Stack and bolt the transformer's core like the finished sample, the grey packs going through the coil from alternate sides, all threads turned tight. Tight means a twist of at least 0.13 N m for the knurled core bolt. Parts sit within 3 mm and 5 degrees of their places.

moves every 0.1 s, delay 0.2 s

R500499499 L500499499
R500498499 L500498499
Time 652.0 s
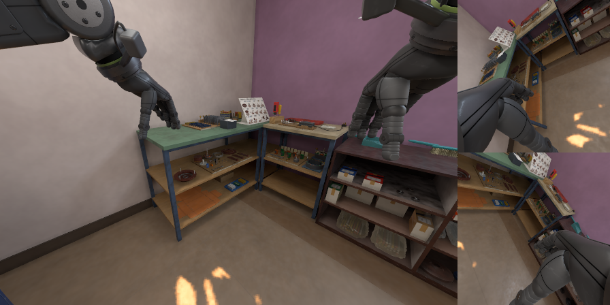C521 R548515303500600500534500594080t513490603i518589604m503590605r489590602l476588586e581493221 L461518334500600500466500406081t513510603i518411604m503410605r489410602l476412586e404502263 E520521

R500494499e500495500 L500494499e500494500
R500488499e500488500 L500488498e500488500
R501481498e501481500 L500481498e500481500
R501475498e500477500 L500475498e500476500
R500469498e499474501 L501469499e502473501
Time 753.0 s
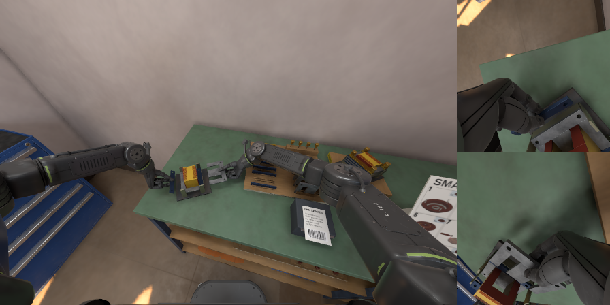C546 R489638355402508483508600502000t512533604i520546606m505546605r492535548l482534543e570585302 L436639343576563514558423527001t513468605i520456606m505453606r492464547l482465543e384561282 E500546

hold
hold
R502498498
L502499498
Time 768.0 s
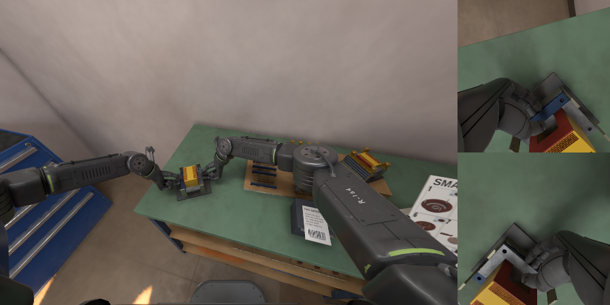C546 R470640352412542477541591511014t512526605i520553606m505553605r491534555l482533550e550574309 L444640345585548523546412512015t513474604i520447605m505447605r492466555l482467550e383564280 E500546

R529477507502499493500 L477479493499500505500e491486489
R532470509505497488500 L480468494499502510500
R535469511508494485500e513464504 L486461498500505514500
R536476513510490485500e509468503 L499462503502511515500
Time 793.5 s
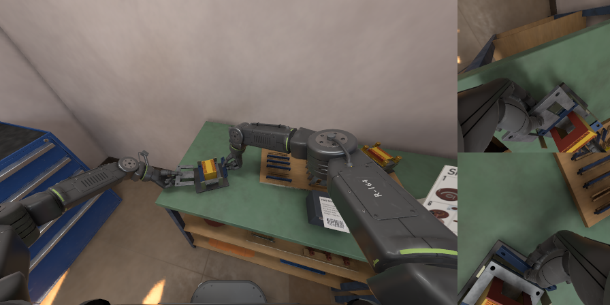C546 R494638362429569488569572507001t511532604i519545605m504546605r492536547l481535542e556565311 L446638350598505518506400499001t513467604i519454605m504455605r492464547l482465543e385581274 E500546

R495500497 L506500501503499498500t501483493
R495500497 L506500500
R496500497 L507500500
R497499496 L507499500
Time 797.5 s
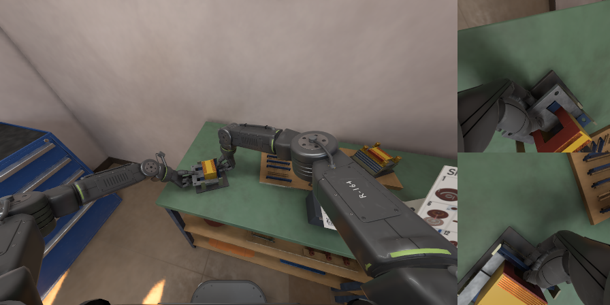C546 R487639360434573481571569514005t511530605i520547606m505548606r492536547l481535542e548566311 L461642353596511527511401499005t512469604i520451606m504452606r492464547l482465543e389581281 E500546

R505499500501499506500m501502500r500498506l501498505 L501499499495500511500m499499500
R506500500501499506500r500500504l500499502 L500499499495500511500
R506501500501499507500i500500499r500500503l501498503 L499499499496500509500t500501500i501499500m500500501r500502502l500500502
R505501500500498508500r500500502l501499502 L497499499498500506500m501500500r500501503l500501503
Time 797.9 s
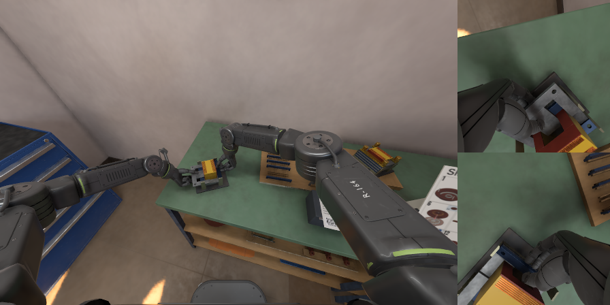C546 R488638361432570481569571515014t512526605i520552606m505553606r492535550l482534545e550566311 L461642353593525526524403505012t512472604i519448605m504448605r492464547l482465543e390577284 E500546

R506501500499499509500 L495499498t501501500i501500500m502500500r500502506l500502505
R505501500499499510500r500500502l500500501 L494499497r500500504
R505502500498500510500l500500501 L494499497r500500502l500500503
R505502499498500510500r500500501 L494499497r500500502l501500501
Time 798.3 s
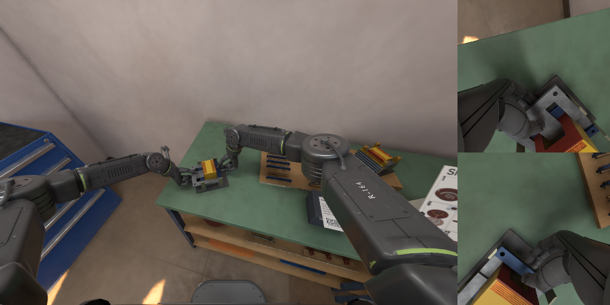C546 R489638361427565481563576516014t512526605i520552605m506553606r492534553l482532548e554568310 L460642353591533525532406508013t512473604i520447605m504448605r492465549l482466545e391574286 E500546

R505502499497500511500 L494499497l501500501
R505501500497500511500 L494499497
R504501500498500509500l500501501 L494499497m500499500r500500501l500500501
L494499497r500500501l500500501
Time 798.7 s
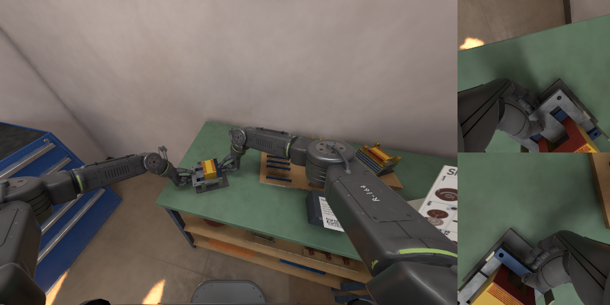C546 R491639361419555479553584514014t512526605i520552605m506553606r492534555l482532549e558572309 L458642353591534525533406508013t513474604i520447605m505448605r492466554l482467549e390574285 E500546

L494498497
R501499498500500501500 L495497497
R501499498 L496495497
L498494498
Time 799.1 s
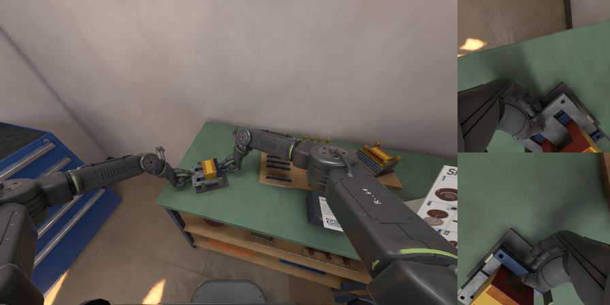C546 R491639362415548478546588513014t512526605i520552605m506553606r492534555l482533550e560574308 L455642352591533525532406508014t513474604i520447605m505447605r492466555l482467550e388574283 E500546

L500492498
L501492499
L502493499
L504496500
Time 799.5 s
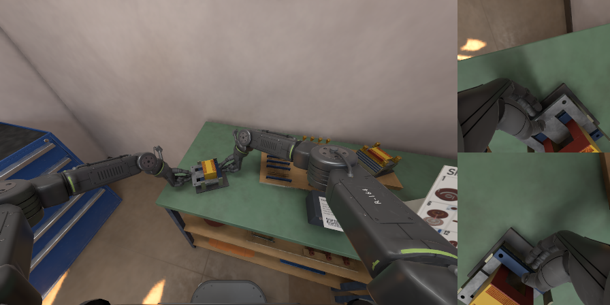C546 R491639362415547478546588512014t512526605i520552605m506553606r492534555l482533550e560574308 L454641352591533525532406508014t513474604i520447605m505447605r492466555l482467550e387573282 E500546

L506498500
L507499501
L508499501e505498507
L508499501
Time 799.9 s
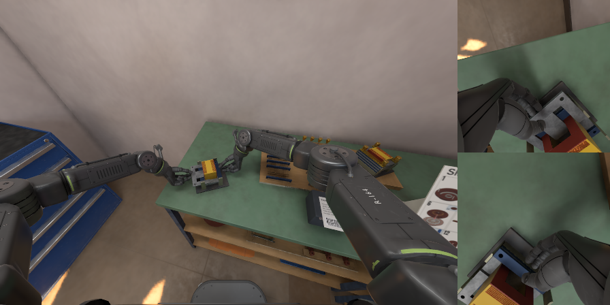C546 R491639362415547478546588512014t512526605i520552605m506553606r492534555l482533550e560574308 L455639352591534525533406508014t513474604i520447605m505447605r492466555l482467550e387572283 E500546

L508499501
L508499500
L507499501m500501500
L508499501
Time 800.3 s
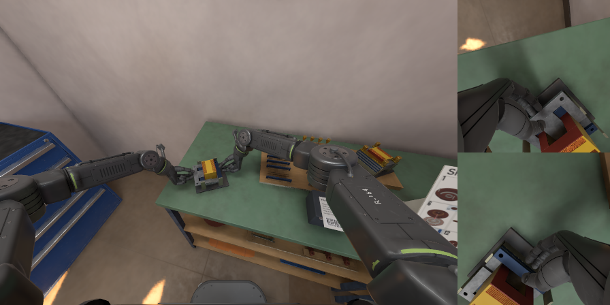C546 R491639362415547478546588512014t512526605i520552605m506553606r492534555l482533550e560574308 L457639352591533525532406508014t513474604i520447605m505447605r492466555l482467550e389572284 E500546

R500499498 L508499501
R498499498e494498502 L508499501
R496499497 L507499500
R495499497 L507499500
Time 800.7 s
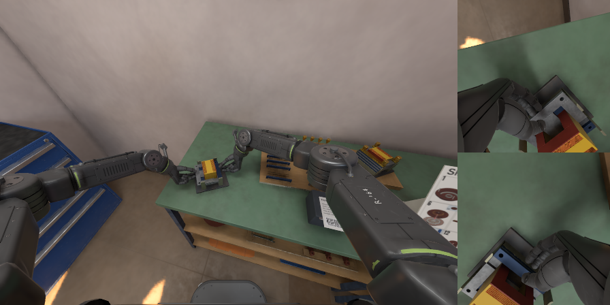C546 R491639362415547478546588512014t512526605i520552605m506553606r492534555l482533550e560574308 L460639353591534525532406508013t513474604i520447605m505447605r492466555l482467550e390572285 E500546

R496500497 L506499500
R497499498 L505499500
R498499498 L504499500
R498499498 L504499500
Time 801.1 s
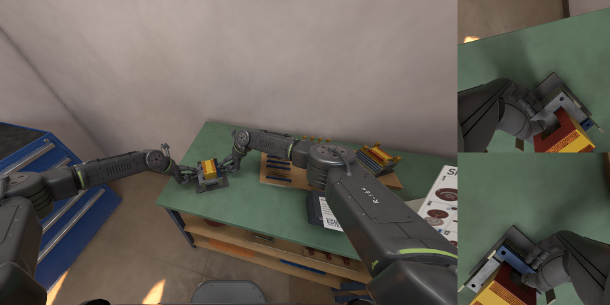C546 R489639361415547478546588512014t512526605i520552605m506553606r492534555l482533550e559573309 L462639353591534525532406508013t513474604i520447605m505448605r492466555l482467550e391572286 E500546

hold
hold
Lm500500501
hold
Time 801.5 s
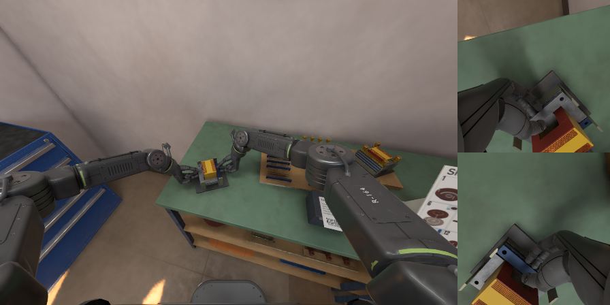C546 R488639361415547478546588512014t512526605i520552605m506553606r492534555l482533550e558573309 L462639354591534525532406508013t513474604i520447605m505448605r492466555l482467550e391572287 E500546

hold
Rm499500499 Lm500499500
R504498499 L498498498499500501500
R511496501 L491496496
R520490503500500498500 L483490494499500503500
R526480505501500495500 L477481493498500506500
R530472506503498490500m501500501 L478471493498502510500
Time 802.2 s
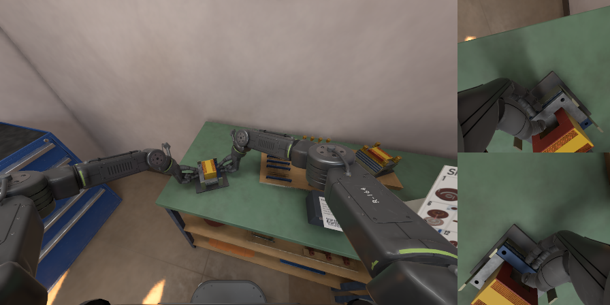C546 R489639361415547478546588512014t512526605i520552605m505553605r492534555l482533550e559573309 L462639354591534524533406509014t513474604i520447605m505447606r492466555l482467550e391572287 E500546

R533467506506495487500 L484464494499505513500
R535469507508491485500 L496464497502509515500
R536475507510487486500e513473500 L510470501505514514500
R538480507511484487500e513475499 L521477504508517512500
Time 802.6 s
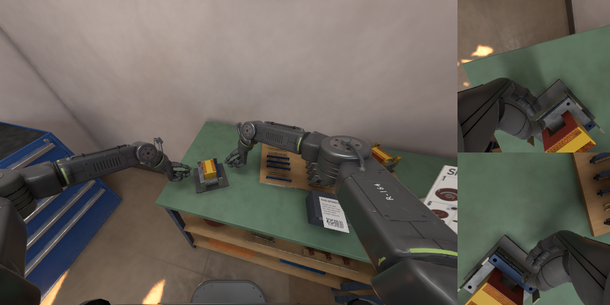C546 R499632363420556478553583516014t512526605i520552605m505553605r492534555l482533550e565567309 L454631352588543522542410510014t513474604i520447605m505447606r492466555l482467550e387566284 E500546

R539482507511482489500 L528482505509519511500
R541481507512482489500 L530485505509519510500
R542479506512482489500 L532488504509519510500
R543478506512483489500 L532490504509519510500
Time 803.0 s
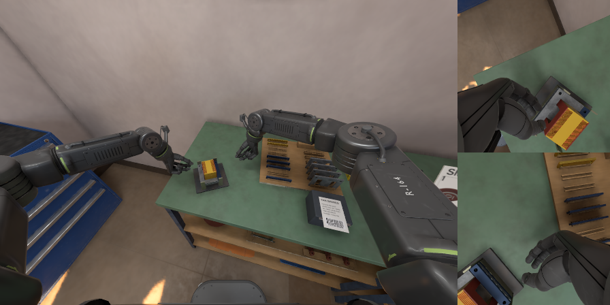C546 R512625366434570473561571535014t512526605i520552605m506553606r492534555l482533550e570558309 L458623352583555511555417494014t513474604i520447605m505447606r492466555l482467550e390561288 E500546

R544478507512483489500 L533491505509519510500e525490522
R544479507512483489500e522482490 L534493505509519510500
R544481507512483489500 L535495505509519509500
R544483507512483489500 L535497505509518509500
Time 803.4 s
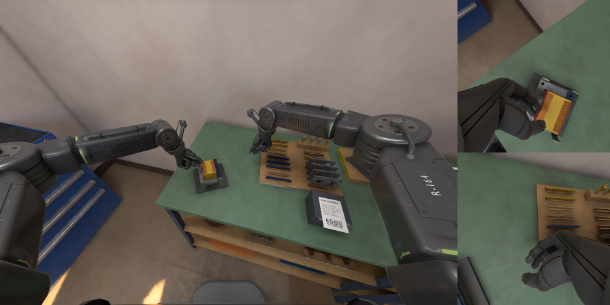C546 R526618369449582472560557557014t512526605i520552605m506553606r492534555l482533550e579552306 L469620354577564499561426473014t513474604i520447605m505447606r492466555l482467550e397558295 E500546

R545486507513483489500 L535499504509518509500
R544489506513483489500 L535500504509519510500
R544492506513483489500 L535502504509519510500
R543497505512483489500 L534503504509519509500
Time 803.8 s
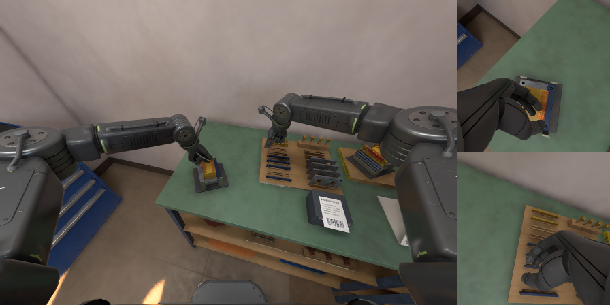C546 R542612371466591476553540575014t512526605i520552605m506553606r492534555l482533550e587546302 L480618355568572490560436452014t513474604i520447605m505447606r492466555l482467550e406555302 E500546

R541501505512484489500e520498486 L533504504509519509500
R536504504511485490500 L532504503509519509500
R530507503509488491500 L531504503509519509500
R523507502507490493500 L530504503509519509500
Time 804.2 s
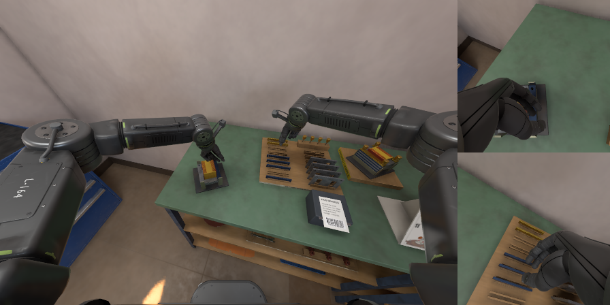C546 R555611374480597483542524588014t512526605i520552605m506553606r492534555l482533550e595545297 L490620357558580484555447436014t513474604i520448605m505447606r492466555l482467550e417555307 E500546

R517506501506493495500 L528505503509519509500e532499508
R511504500504495497500 L527505502510519509500e532499507
L525504502510519509500e531498506
L524503502510519509500
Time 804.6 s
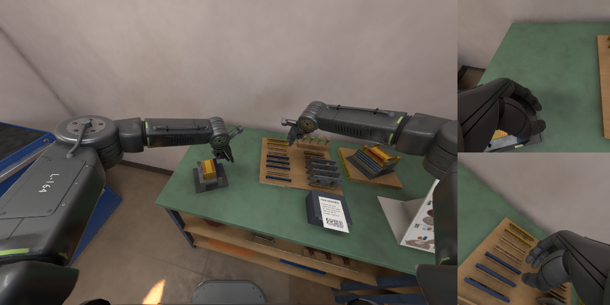C546 R566613376491599491530511595014t512526605i520552605m506553606r492534555l482533550e600546293 L500622358545587481544460419014t513474604i520448605m505447606r492466555l482467550e428555310 E500546

L523503502509519509500
L522503502509518509500
L521503501509519509500
L519503501510519509500
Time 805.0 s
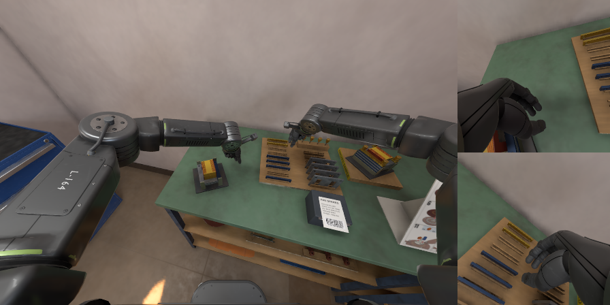C546 R568614376493600494527508596014t512526605i520552605m506553606r492534555l482533550e600547292 L508624359530594482527473408014t513474604i520448605m505447606r492466555l482467550e437554312 E500546

L518502500510519509500
L516501501510518509500
L515500500509517509500
L513500500508516508500
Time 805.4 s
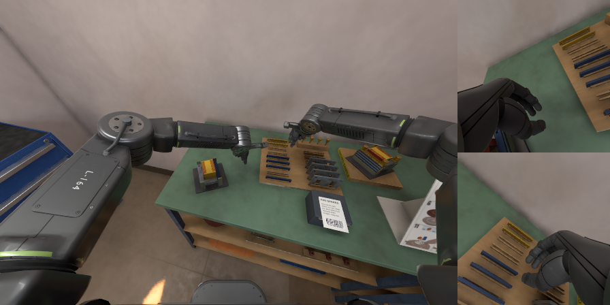C546 R568615376493600494528508596014t512526605i520552605m506553606r492534555l482533550e600546292 L515625360517598487508486401014t513474604i520448605m505447606r492466555l482467550e444554312 E500546

L511500500507514507500e513498499
L507500500505511505500e511498500
L504500499504508504500
L503499499
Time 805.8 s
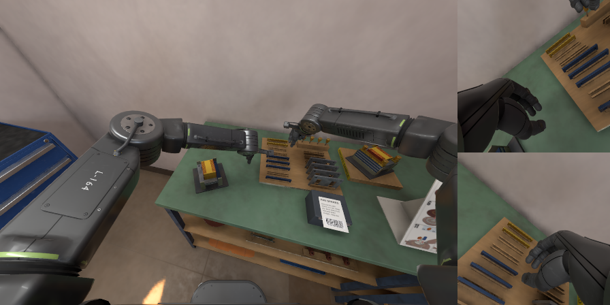C546 R568614376493600494528508596014t512526605i520552605m506553606r492534555l482533550e600546292 L521626361503600496487497401014t513474604i520448605m505447606r492466555l482467550e450554312 E500546

hold
hold
hold
hold
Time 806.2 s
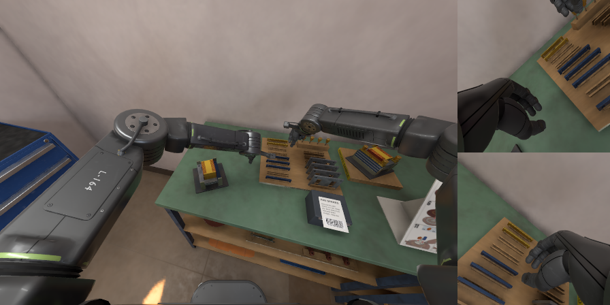C546 R568614376493600494528508596014t512526605i520552605m506553606r492534555l482533550e600546292 L522626361500600499480499402014t513474604i520448605m505447606r492466555l482467550e452553312 E500546

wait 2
R498499499 L497500498
R497499499 L496500499
L496500499500501500500
hold
L499499498
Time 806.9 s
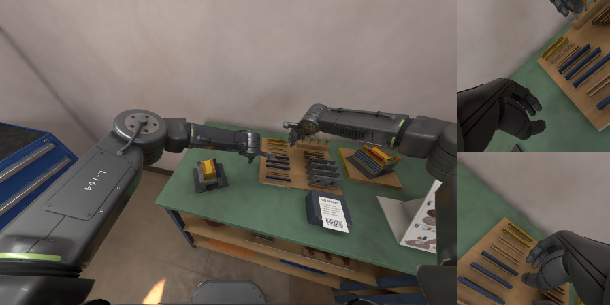C546 R567614376493600494528508596014t512526605i520552605m506553606r492534555l482533550e600547293 L522626361500600499480499402014t513474604i520448605m505447606r492466555l482467550e451553312 E500546

hold
hold
B500498500
B498490500
B494477500
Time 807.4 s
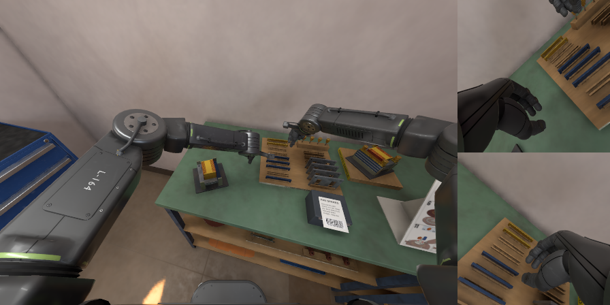C546 R567615376493600494528508596014t512526605i520552605m506553606r492534555l482533550e600547293 L522626361500600499479499402014t513474604i520448605m505447606r492466555l482467550e451553312 E500546

B490463500
B488453500
B487449500
B487449500
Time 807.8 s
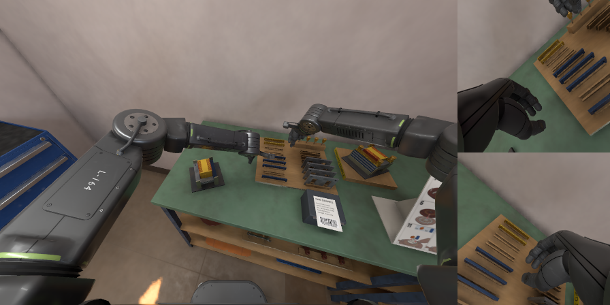C546 R568614375494600494528508596014t512526605i520552605m506553606r492534555l482533550e603546292 L523626361500600499479499402014t513474604i520448605m505447606r492466555l482467550e454553311 E500546

B489455501
B492465501
B495479500
hold
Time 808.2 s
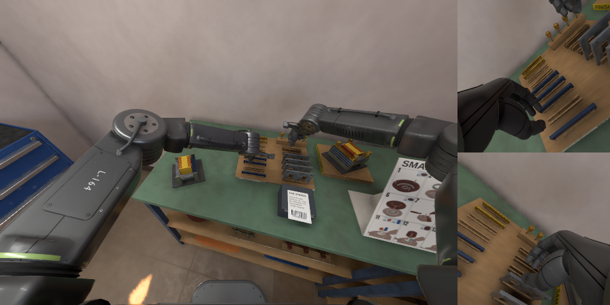C546 R567615376493600494527508596014t512526605i520552605m506553606r492534555l482533550e598547293 L521626361499600499479499402014t513474604i520448605m505447606r492466555l482467550e449553312 E500546

hold
hold
hold
hold
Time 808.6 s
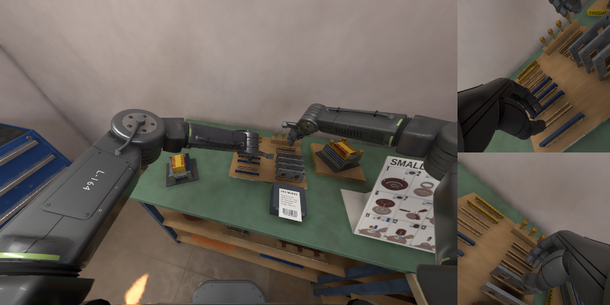C546 R566614376493600494528508596014t512526605i520552605m506553606r492534555l482533550e599546293 L521626361499600499479499402014t513474604i520448605m505447606r492466555l482467550e449553312 E500546

hold
hold
hold
hold
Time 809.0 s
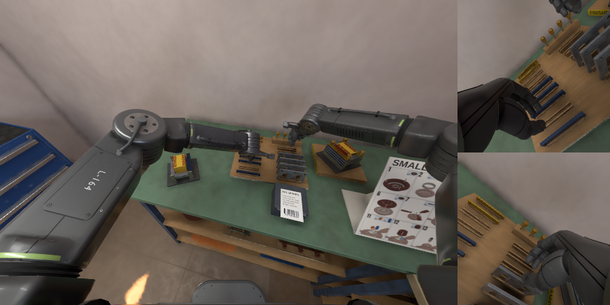C546 R567615376493600494528508596014t512526605i520552605m506553606r492534555l482533550e600547293 L522626361499600499479499402014t513474604i520448605m505447606r492466555l482467550e451553312 E500546

L498506498
L499514497
L498525496
L497531495501500499500
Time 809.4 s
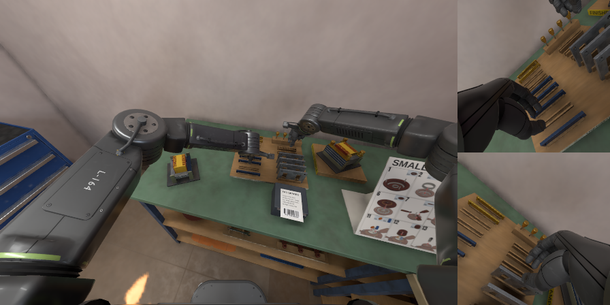C546 R567614376493600494528508596014t512526605i520552605m506553606r492534555l482533550e600546293 L522627361500600499480499402014t513474604i520448605m505447606r492466555l482467550e451553312 E500546

L497533496
L497531496
L498526497
L498521498e502522497
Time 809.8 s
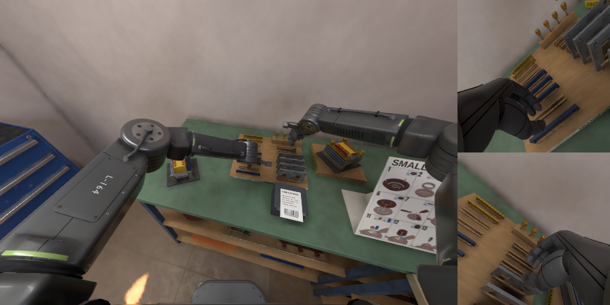C546 R567615376493600494528508596014t512526605i520552605m506553606r492534555l482533550e600547293 L521636360500600500480500402014t513474604i520448605m505447606r492466555l482467550e451560312 E500546

L498516499
L498512499
L498507499
hold
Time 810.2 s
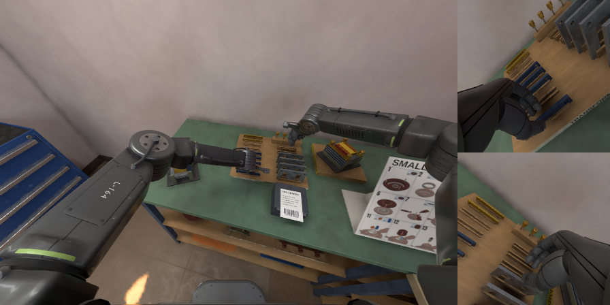C546 R567614376493600494528508596014t512526605i520552605m506553606r492534555l482533550e600546293 L521644360500600500479500402014t513474604i520448605m505447606r492466555l482467550e452566311 E500546

hold
hold
R502501498501499499500 Lt500498500i500502500m500504499
R505504497502497498500 Lt500496500i500504500m500506499
R509507497504496496500 Li500504500
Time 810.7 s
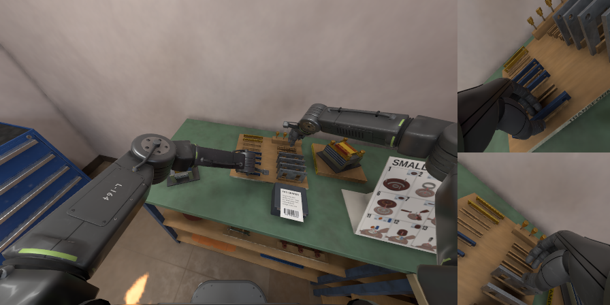C546 R567614376493600494528508596014t512526605i520552605m506553606r492534555l482533550e600546293 L521646360500600500480500402014t513474604i520448605m505447606r492466555l482467550e452568310 E500546

R511508496505495495500 Lt500496500i500504500m500505500
R510507497504495496500 Lt500496500i500504500m500504500
R507506497503496497500 Li500505500m500502500
R504503498 Lt500501500i500505500m500499500
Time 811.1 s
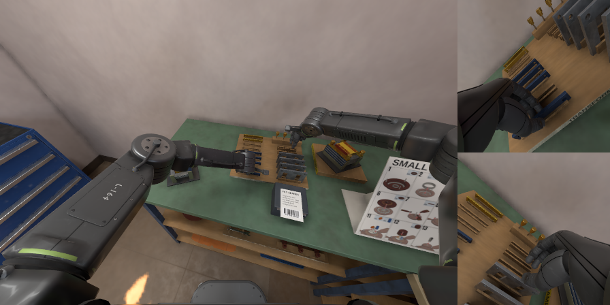C546 R570616376497600497524503597014t512526605i520552605m506553606r492534555l482533550e602547291 L521646360500600500480500402005t513470604i520452605m505453605r492466555l482467550e452568310 E500546

R501501498501499499500 Lt500496499i499501499m500503499
L499500498t501490497i499503498m499506498r500500499l500500499
L499499498t501484494i498506497m499508497r500500498l500500498
L499493498m499507496l501500498
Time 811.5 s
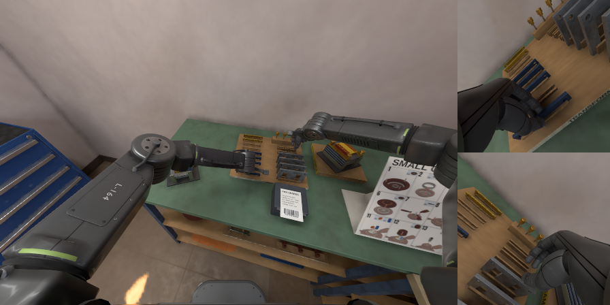C546 R572618375500600500521500598014t512526605i520552605m506553606r492534555l482533550e603548290 L521646360500600500480500402004t513470605i521454606m506453606r492466555l482467550e452568310 E500546

L499486499i498507497m500508496r500500498l501500498
L499476499i498508497r500500498l501500498
L498468498500499499500r500500498
L494465495498497498500r500500498l500500498
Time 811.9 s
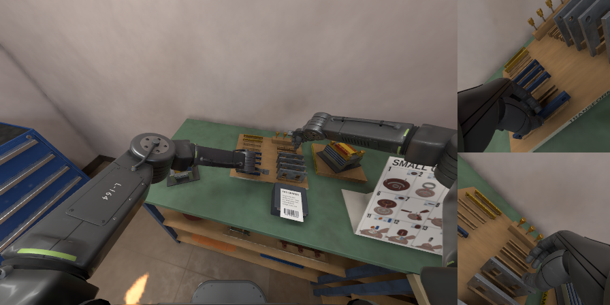C546 R572618375500600500520500598014t512526605i520552605m506553606r492534555l482533550e603548290 L521645360500600500480500402001t513467604i520454605m505454606r492466553l482467548e452567311 E500546

L489465492497494497500e483479503
L487472491497494497500i499507497r500500498l500500498e483482502
L488479492497494497500e486486501
L492488494r500500498l500499498
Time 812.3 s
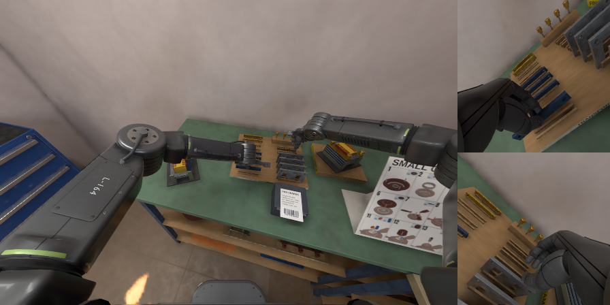C546 R572618375500600500520500598014t512526605i520552605m506553606r492534555l482533550e603548290 L520635359502600499481500402001t513468604i519454605m506454605r492466551l482467546e447561312 E500546

hold
hold
Lr500499499l500499499
L499499499
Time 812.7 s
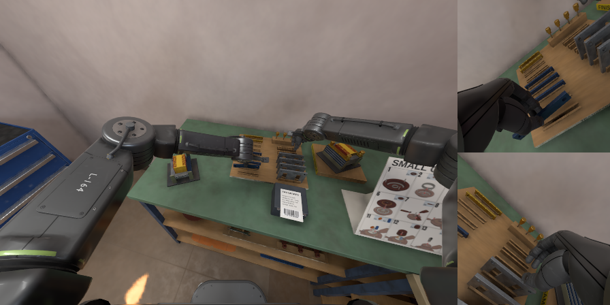C546 R572618375500600500520500598014t512526605i520552605m506553606r492534555l482533550e603549290 L517629357505600496488497401001t513468604i519454605m506454605r492466548l482466544e444558312 E500546

hold
R499502499
R499508499 Lt502486495m498508496r499499499
R499517499501500499500
R499525499
R500529499
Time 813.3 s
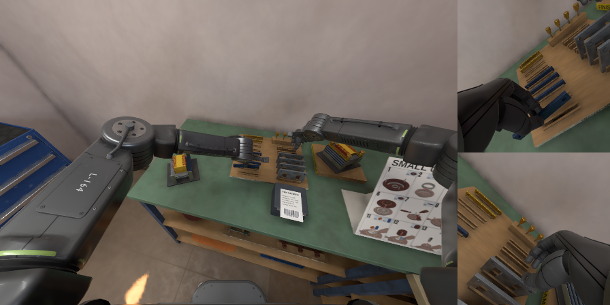C546 R572620375500600500521500598014t512526605i520552605m506553606r492534555l482533550e603549290 L517629357505600496488497401001t513468604i519454605m506454605r492465547l482465543e444557312 E500546

R500528499501500500500
R500525499
R500520499e494509505
R499515499
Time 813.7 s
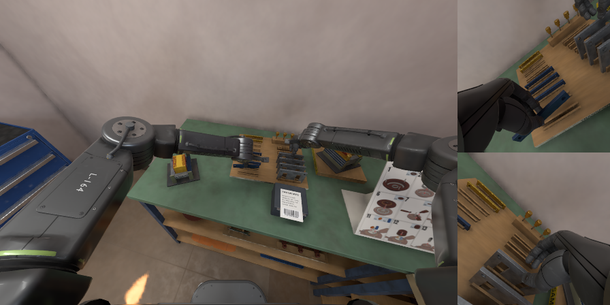C546 R573629375501600500520499598014t512526605i520552605m506553606r492534555l482533550e602554291 L517629357505600496488497401001t513468604i519454605m504455605r491464547l482465543e444557312 E500546

R499512498
R499508498
hold
R499501499
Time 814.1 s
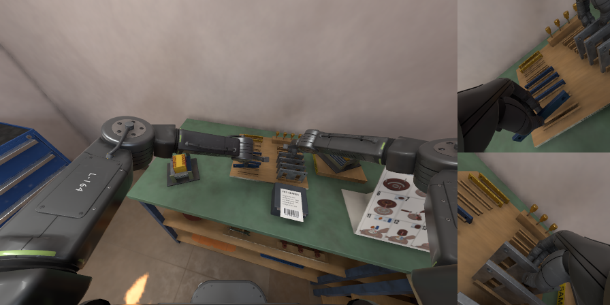C546 R573635375500600501520499598014t512526605i520552605m506553606r492534555l482533550e600556293 L517629357505600496488497401001t513468604i519454605m504455605r491464547l482465543e443557312 E500546

hold
hold
hold
Rt500506500i500496501m500494500 Lt500486494
Ri500496501
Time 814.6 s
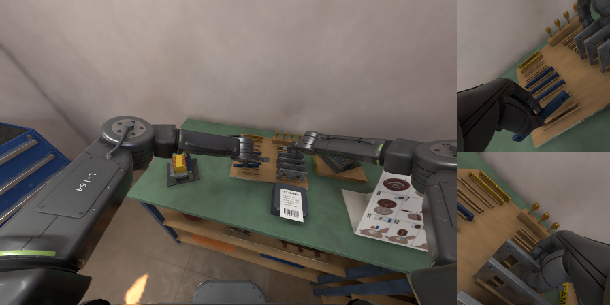C546 R573636376500600501520499598014t512526605i520552605m506553606r492534555l482533550e600557293 L517629357505600496488497401001t513468604i519454605m504455605r491464547l482465543e443557312 E500546

Rt500506500i500494500m500494500
Rt500506499i500492499m500494499
R499496499t500503499i500495499m500498499
R499490499t501509497i499496498m499496498l500500499
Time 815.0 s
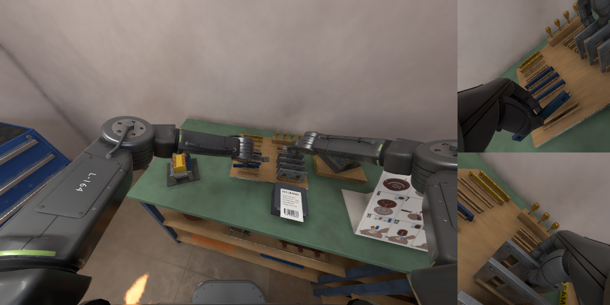C546 R573636375500600501520499598004t512531605i520548606m506547606r492534555l482533550e600557293 L517629357505600496488497401001t512468604i519454605m504455605r491464547l482465543e443557312 E500546

R499483499t502516494i498494497m499494496r500500497l500500498
R499474498t503520491i497492496m499492495
R499466498t502519492l501500498
R498457498m499491496r500500498l501500498e505481495
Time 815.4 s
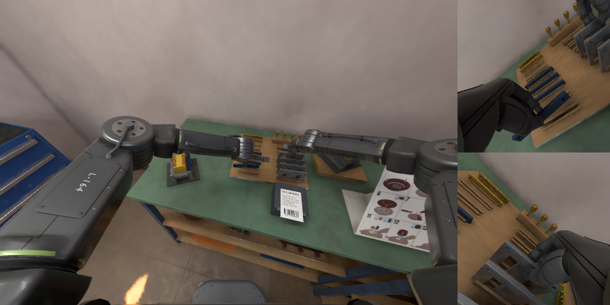C546 R573633375500600501520499598001t512532605i521546605m505546605r492534554l482533549e601556292 L517629357505600496488497401001t512468604i519454605m504455605r491464547l482465543e443557312 E500546

R497450499i498491496r500500498e503478497
R496447500499501500500r500500498l500500498e502476496
R491451502498503502500e496477501
R486459504496505503500r500500498l500500498e490483507
